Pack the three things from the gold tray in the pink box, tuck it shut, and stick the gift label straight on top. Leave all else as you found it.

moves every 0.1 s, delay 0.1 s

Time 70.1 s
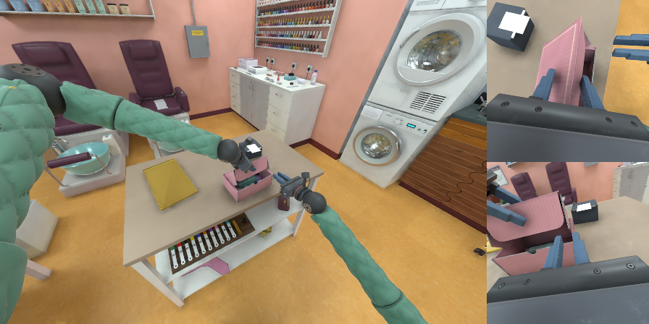C539 R540636395446508584584502554018e629670245 L510628399542573553551529419045e378529347 E498539

L504514492513500509500
L504514493513500509500e518516512
L503513494512501508500e520514511
L502510495510501507500
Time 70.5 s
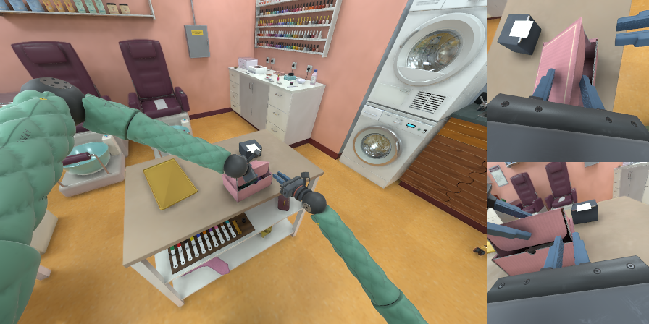C539 R540636394446508584584502554018e629670244 L512634397533567567545551427046e384535351 E498539

L501507496507500505500
L500504497
hold
hold
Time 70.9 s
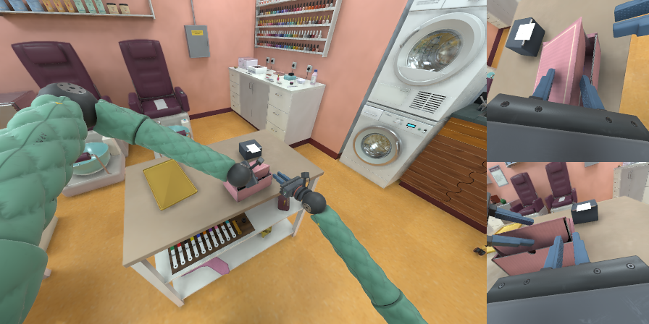C539 R539636394446508584584502554018e629670244 L512637396530564571543557430046e387538353 E498539

R503498505497500503500 L502499496497499497510
R507498512494498507500e514489518 L504500493493498494520
R509499518490497510500e521483527 L504501491489498492500
R509499521488496512500 L503501492487499491511
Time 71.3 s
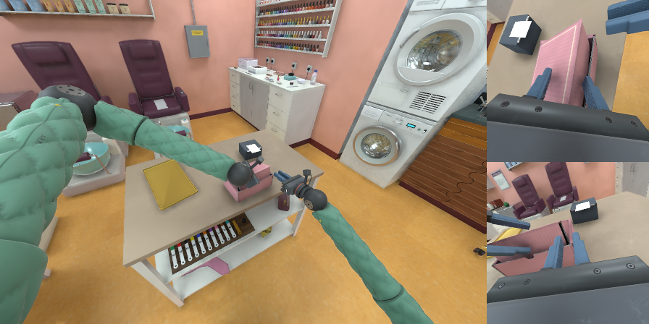C539 R542637399443511582582514555018e634667250 L514637394533568566548548427066e385539352 E498539

R506499522487496513500 L503502494486500490500e488504495
R504499523487496513500 L502505494485500490500e490503496
R500501523487496513500 L502508494485500490500e492505497
R499500523487497513503 L501511495486500490500e494506498
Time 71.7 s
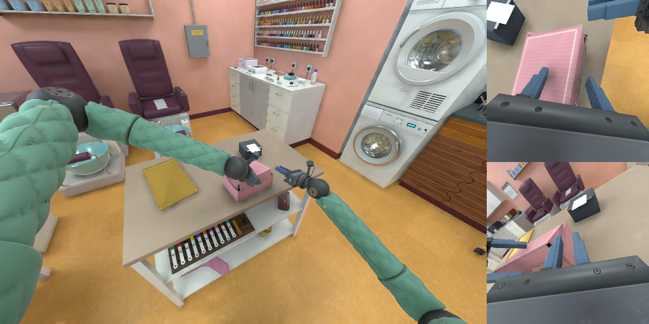C539 R544637410436514576573540555018e640659262 L515639392543574551554524419068e380540350 E498539

R497502522487496513500 L501512496488500492500e496509499
R496501523487496513506 L500510498491500494500e498506500
R494502523487496513500 L499506498e501503501
R493502523488496513500 L499499499e504499502
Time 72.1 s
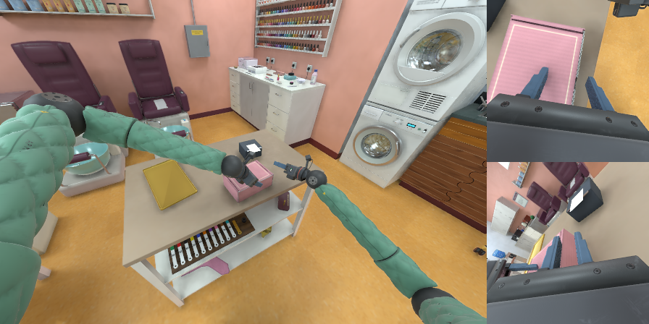C539 R543638420429515569560564548024e640656272 L516643391550576541555509417068e378543349 E498539

R492503523488496513500 L499488499
R492504523487497513504 L497475501
R491504523487497513500 L488469513499500498500e495472493
R491503523487496513500 L480469526499500495500e492470490
